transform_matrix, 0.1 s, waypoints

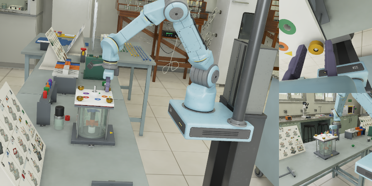R 520 20 985, 1 0 -100, -14 -99 0, 38. Base. Camera 664 1474 1421, -19 -94 -29, -98 16 12
matrix: 0.990 -0.140 0.006 0.520 -0.141 -0.990 0.004 0.020 0.005 -0.005 -1.000 0.985; gripper: 0.038
base: 0.000 0.000 0.000

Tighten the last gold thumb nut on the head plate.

matrix: 0.968 0.249 0.004 0.526 0.249 -0.968 0.006 0.021 0.005 -0.005 -1.000 0.985
base: 0.000 0.001 0.000
